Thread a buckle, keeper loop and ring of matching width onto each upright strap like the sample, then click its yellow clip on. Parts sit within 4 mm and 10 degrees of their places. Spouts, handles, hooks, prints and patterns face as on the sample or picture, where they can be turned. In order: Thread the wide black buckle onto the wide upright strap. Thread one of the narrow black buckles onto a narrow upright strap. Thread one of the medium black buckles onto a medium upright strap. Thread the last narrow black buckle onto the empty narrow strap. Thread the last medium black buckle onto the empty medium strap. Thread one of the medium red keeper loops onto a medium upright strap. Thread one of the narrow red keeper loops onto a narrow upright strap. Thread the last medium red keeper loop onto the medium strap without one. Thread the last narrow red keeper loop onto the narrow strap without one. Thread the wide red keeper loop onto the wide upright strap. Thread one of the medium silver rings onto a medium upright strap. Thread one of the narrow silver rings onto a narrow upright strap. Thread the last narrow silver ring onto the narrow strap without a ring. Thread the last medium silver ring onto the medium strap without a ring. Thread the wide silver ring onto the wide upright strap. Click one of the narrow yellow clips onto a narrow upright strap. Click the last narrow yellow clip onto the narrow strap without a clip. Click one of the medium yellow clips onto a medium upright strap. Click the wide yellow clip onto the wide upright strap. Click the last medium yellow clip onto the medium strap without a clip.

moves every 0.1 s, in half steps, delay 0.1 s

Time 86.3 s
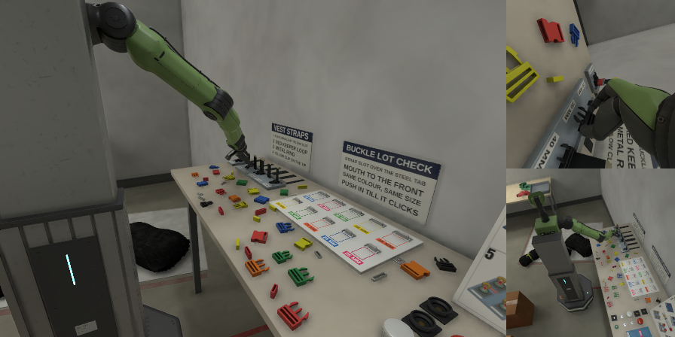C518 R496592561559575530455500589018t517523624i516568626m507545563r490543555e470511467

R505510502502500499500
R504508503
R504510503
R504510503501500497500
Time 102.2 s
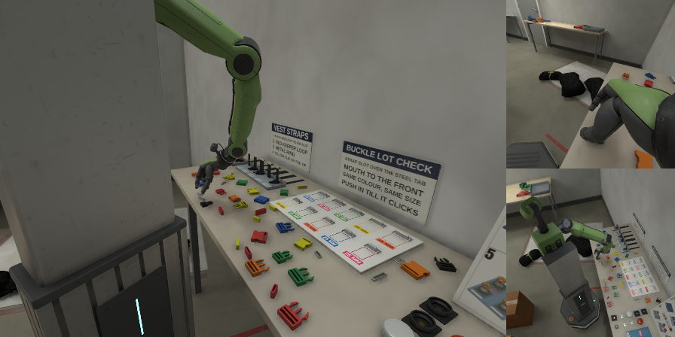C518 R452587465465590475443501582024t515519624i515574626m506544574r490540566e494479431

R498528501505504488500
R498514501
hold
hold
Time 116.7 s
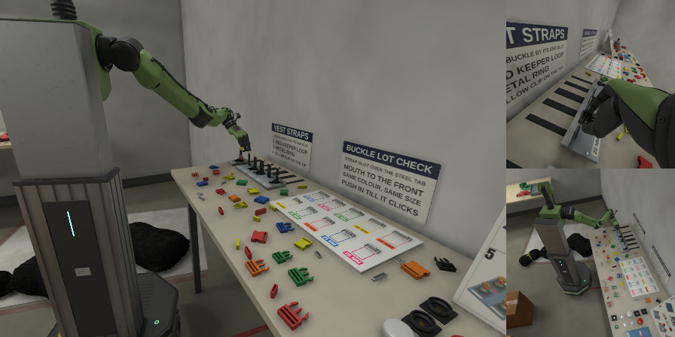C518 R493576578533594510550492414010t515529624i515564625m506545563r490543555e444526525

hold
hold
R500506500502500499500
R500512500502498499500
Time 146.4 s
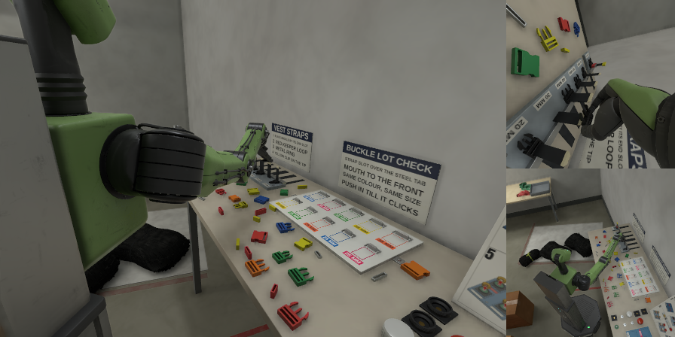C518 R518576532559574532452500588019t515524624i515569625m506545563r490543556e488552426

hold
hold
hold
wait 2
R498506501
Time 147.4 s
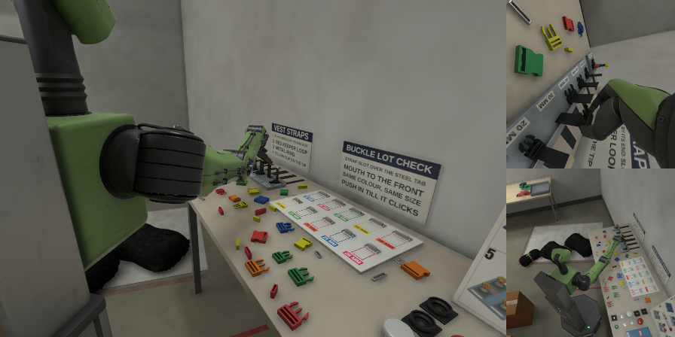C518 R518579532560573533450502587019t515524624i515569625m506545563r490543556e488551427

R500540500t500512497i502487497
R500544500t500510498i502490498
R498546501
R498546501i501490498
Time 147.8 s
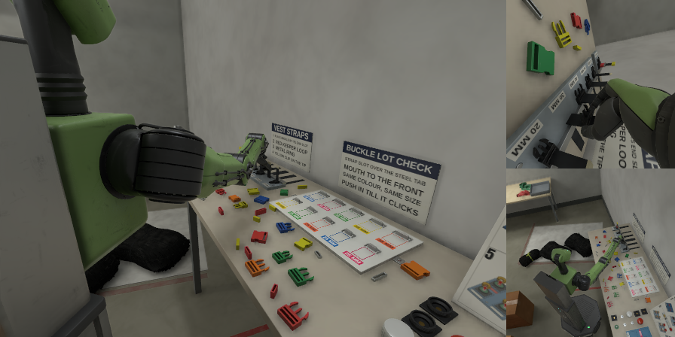C518 R518588532560573533451502587019t515523624i516569625m506545563r490543556e488554426

R498546501
R498536501
R500524500
hold
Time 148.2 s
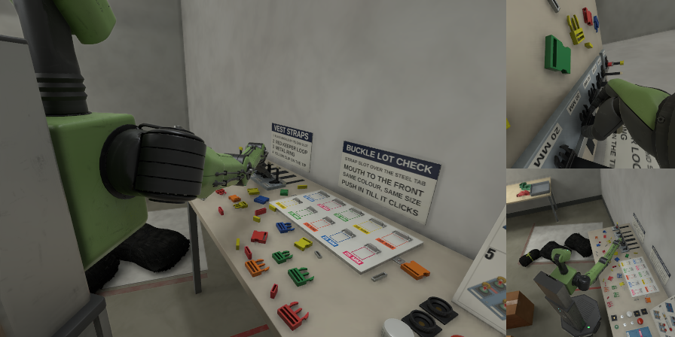C518 R518597532560573533451502587019t515523624i515569625m506545563r490543556e488554426

hold
R498502501
hold
hold
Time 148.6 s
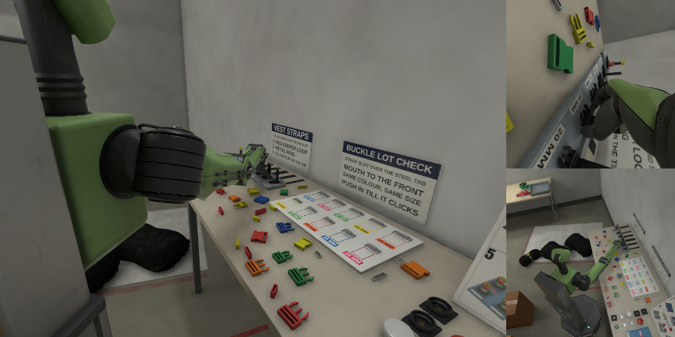C518 R518597532560573533451501587019t514523624i515569625m506545563r490543556e488554426

hold
R500500500t501512498i502489498
Rt501506499i501494499
Rt500500499i499500500
Rt500498500i500502500
Rt500497500i500503500
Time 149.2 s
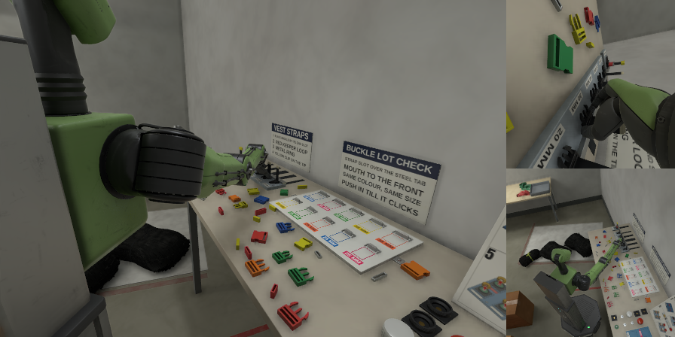C518 R518597532560573533451501587020t515523624i515569626m506545563r490543556e488554426

Rt500497500i501504500
Rt500495500i500507500m500499503r500499502
Rt500496500i500507500m500499506r500498506
Ri500506500m500498508r500498508
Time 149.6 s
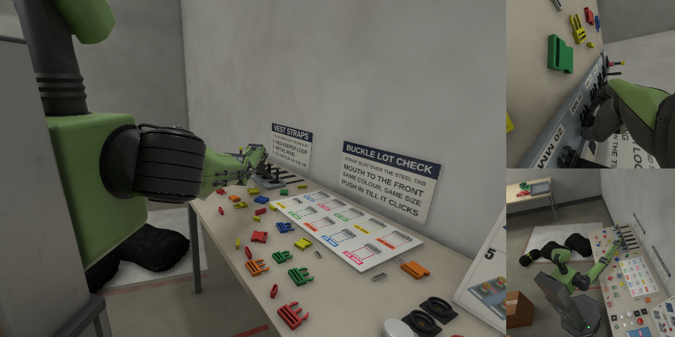C518 R518597532560573533451501587025t514519624i515574625m506545564r490543556e488554426

Rm500499507r500498506
Rm500500505r500499505
hold
hold
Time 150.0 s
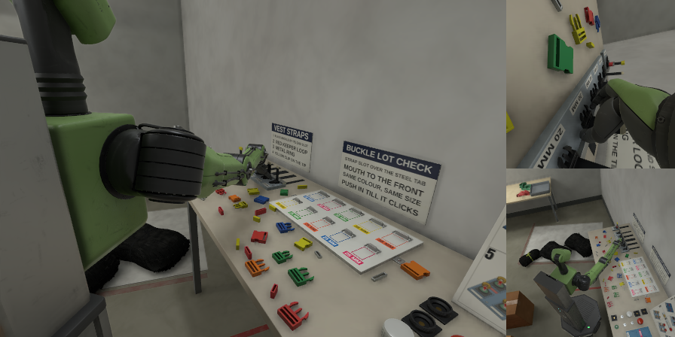C518 R518597532560573533451501587030t514516624i515579625m506543572r490540564e488554426

Rm500500501
R500494500i500499500e499496498
R500480500e499482498
R500466500t501500500i500498500e500468500
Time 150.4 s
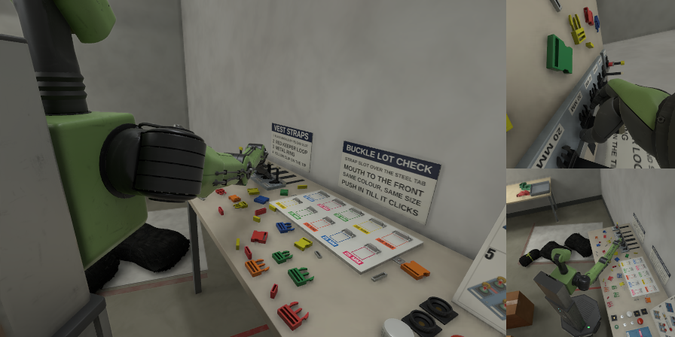C518 R518596532560573533451501587030t514516624i515579625m506543574r490540566e488554426

R499454498e499464498
R499448498e499462498
R500452500e500458500
R500460500e500460500
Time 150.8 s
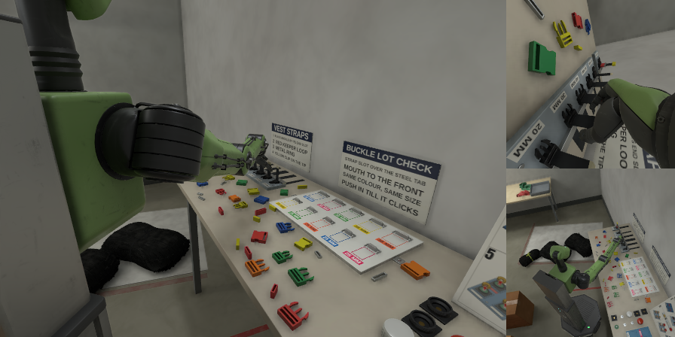C518 R518586532560573533451501587029t515516624i515577625m506543574r490540566e488546426

R500462500e500462500
R500464500e500462500
R500462500e500462500
R500462500e500462500
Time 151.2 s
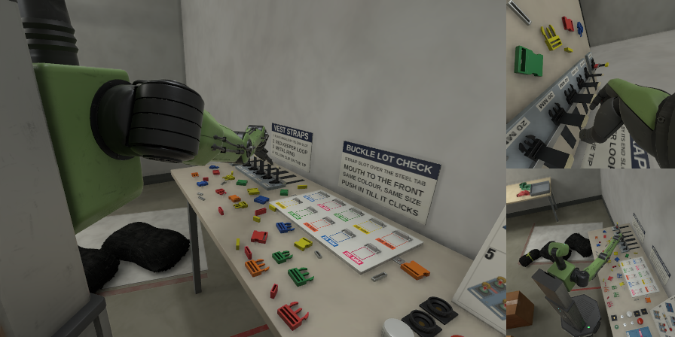C518 R518578532560573533451502587029t515516624i515577625m506543574r490540566e488537426

R500464500e500462500
R500464500e500462500
R500462500e500462500
R500462500e500462500
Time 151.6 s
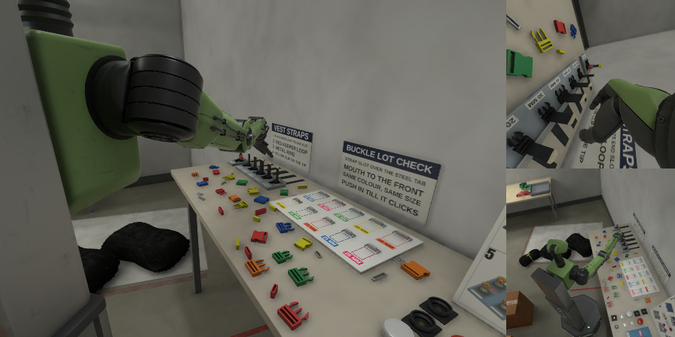C518 R518569532560573533451502587029t515516624i515577625m506543574r490540566e488529426

R500470500e500462500
R500482500e500468500
Re500484500
hold
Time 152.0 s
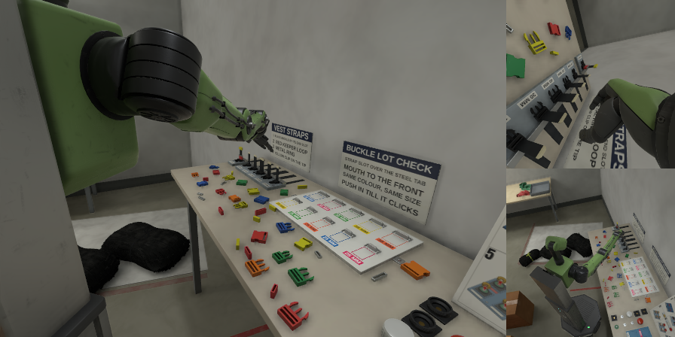C518 R518564532560573533451501587029t515516624i515577625m506543574r490540566e488521426

hold
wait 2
Ri500501500
Rt500494501i501507501m500501509
Rt500485502i504514502m499512533
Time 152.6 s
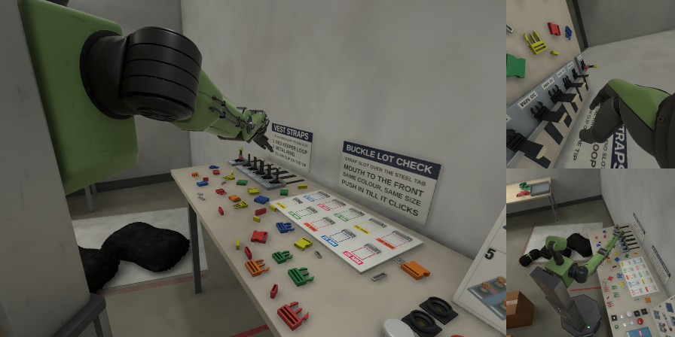C518 R518564532560573533451502587030t515516624i515578625m506543574r490540566e488521426

Rt500479501i507523500m499533547
Rt500478498i506521498m500554540
Rt500485497i505513497m501550520
Rm501532504
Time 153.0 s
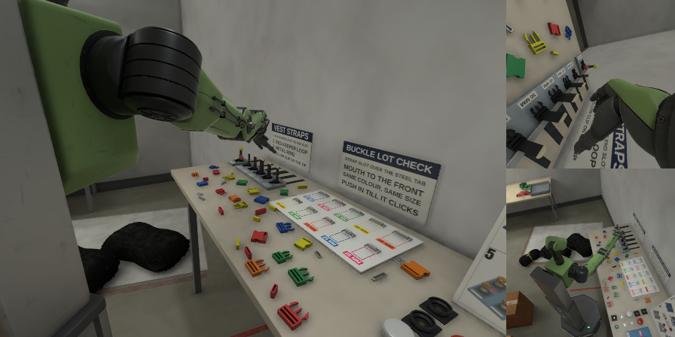C518 R518564532560573533451502587085t515493625i522602625m505583625r490540566e488521426

Rm501515499
hold
R506500495499504503500t500508501i500489501m500491500
R520500487499510507500t500512501i500484501m500487500
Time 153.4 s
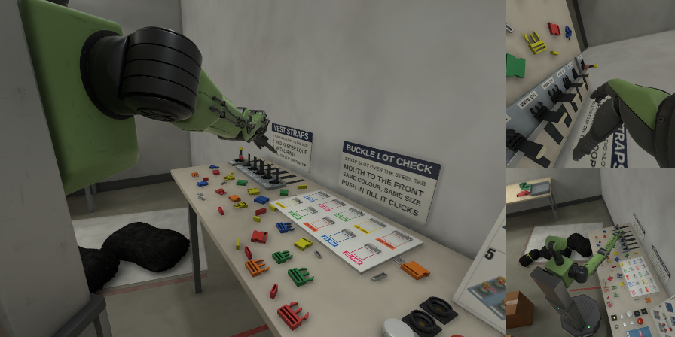C518 R518564532560573532451501587096t515488623i524605624m506606625r490540566e488520426

R542500472498520514500t500513501m500488500
R562500455496530522500t500513500i500489500m500488500
R578500438494540528500t500513500i500488500m500488500
R587500424496548531500t500513500i500488500m500488500
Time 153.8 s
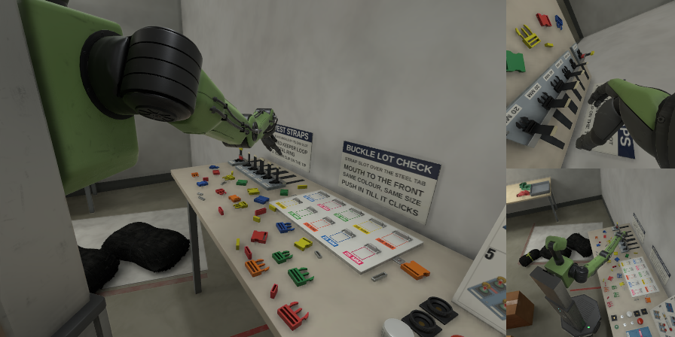C518 R529564524554582520468498595069t515504624i523587625m506589625r490540566e492525423

R588500413497554533500t500512500i500488500m500488500
R585500403498558532500t500511500i500488500m500488500
R577502396499560530500t500510500i500489500m500488500
R572504389500562527500t500509500i500495500m500495500
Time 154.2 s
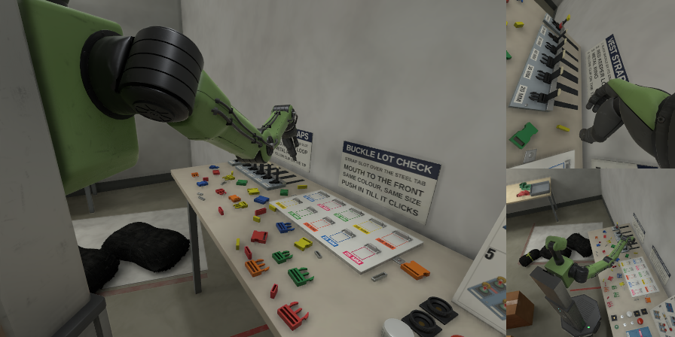C518 R547565504537593499510497599039t515518624i523571626m506574625r490540566e502533415

R565504386501564524500t500503500i500497500m500495500
R558504385504566521500t500503500
R548506383506566517500t500501500m500499500
R543506382507568514500t501508498i500495499m500496499r500500499
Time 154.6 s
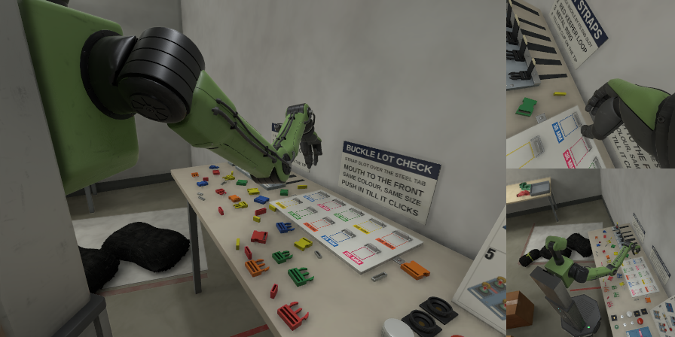C518 R559566479516598489556500583028t515524624i523567625m506568625r490540566e512543401

R536506381508568512500t500502500i500499500m500499500r500500501
R530506382510568506500t500508498i500496499m500495499r500500499
R525508382513568503500t499498501i500502501m500501501r500500501
R521508382514568497500i500502500
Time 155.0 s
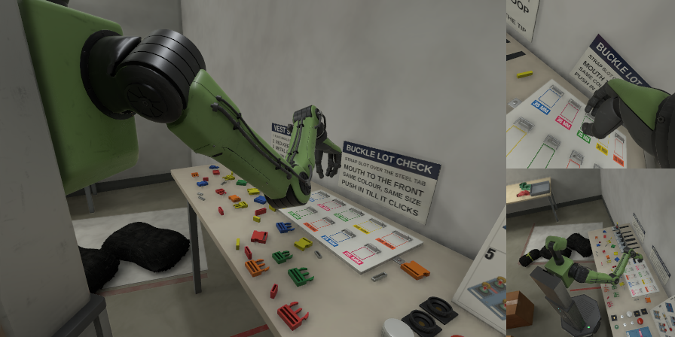C518 R566567453504600493590500544019t515530623i523564625m506565625r490540565e521550384

R514506383515566495500
R510506383517566489500m500501500
R505506390520562486500
R503504404519552484500
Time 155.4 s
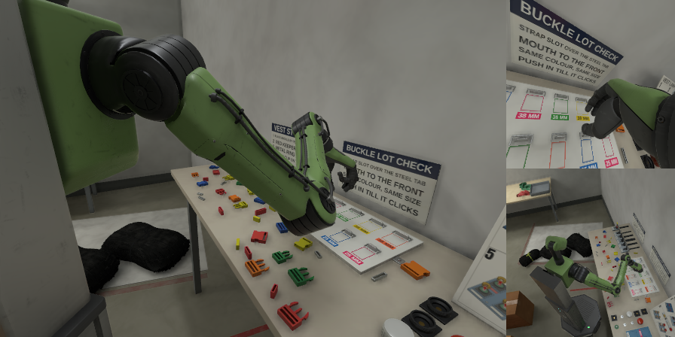C518 R569569428509600504599491495024t515527624i523566625m506567626r490540566e529552362

R501502423517540485500
R501502448512528489500
R501502470508516494500
hold
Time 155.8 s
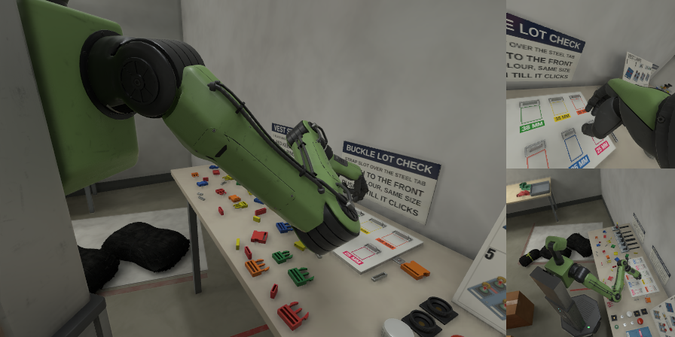C518 R570569414521597512593483467024t515527624i523566625m506567625r490540566e533550346

R499500498
hold
hold
R500500500500500500500 B499500502
B496500509
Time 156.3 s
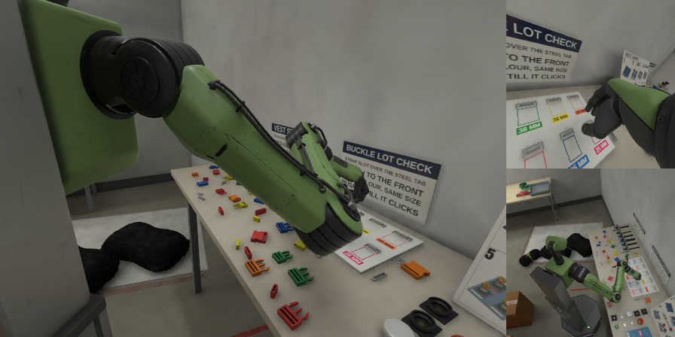C518 R570569413522597512593483466024t515527624i523566625m506567625r490540566e533549345

B492500519
B488500531
B484499541
R498498501 B480499550
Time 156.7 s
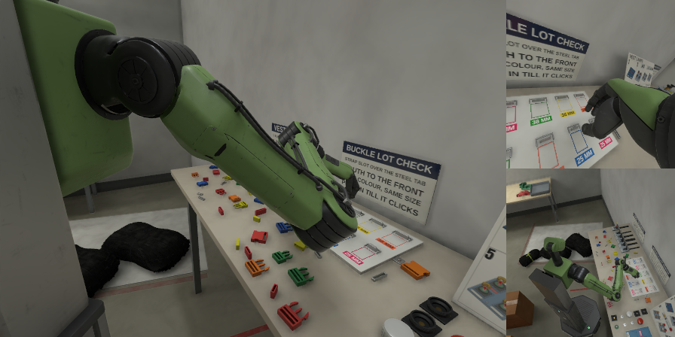C518 R563569419521597514595483472024t515527624i523566625m506567625r490540566e532549348

B477499557
B474499563
B472498569
B470498574
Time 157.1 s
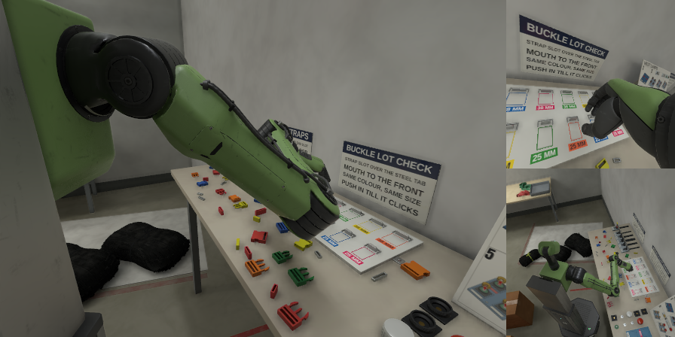C518 R545569433518597517598483490024t515527624i523566625m506567625r490540566e528549356

R498500501 B469498576
B468498578
R500500500500498500500 B468498578
B469498576
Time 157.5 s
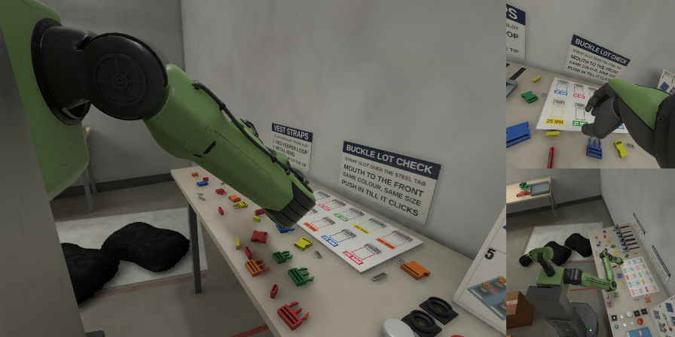C518 R518569445514597521598483514024t515527624i523566625m506567625r490540566e519549367

R500500500500500500500 B471498572
B473498568
B475498561
B478498553
